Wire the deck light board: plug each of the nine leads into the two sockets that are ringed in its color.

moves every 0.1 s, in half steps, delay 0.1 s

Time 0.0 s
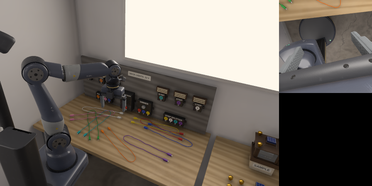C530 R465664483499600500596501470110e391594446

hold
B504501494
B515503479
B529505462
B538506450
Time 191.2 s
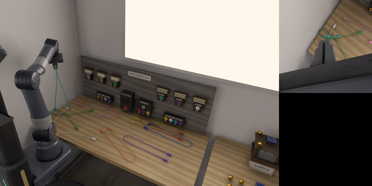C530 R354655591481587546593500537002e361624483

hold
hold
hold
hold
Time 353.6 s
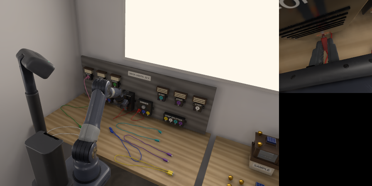C530 R474750613521589540588500453012e445652521

R517498526
R514500521
hold
hold
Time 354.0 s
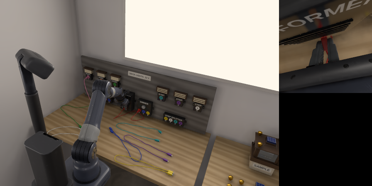C530 R475750614521589540588500453012e446653522

R505498503
R499498494
hold
R499498494
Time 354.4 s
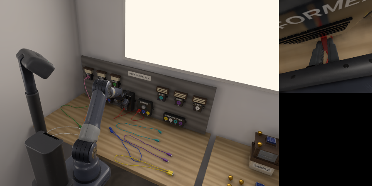C530 R475750614522588542588500453012e445652521

hold
hold
R499498494500500500510
R499498494500500500509
hold
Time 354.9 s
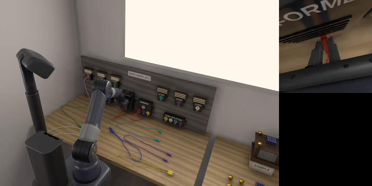C530 R475750614522588542588500453021e445652521

hold
R499490494500500500505
R495474487
R487462475500500500505
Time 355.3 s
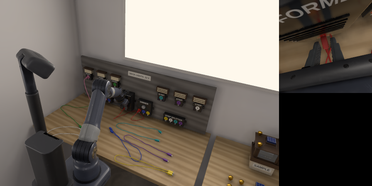C530 R475748613522588542588500453026e445650519

R478456460
R475464447500492500500
R473478437500480500500
R472494432500470500500
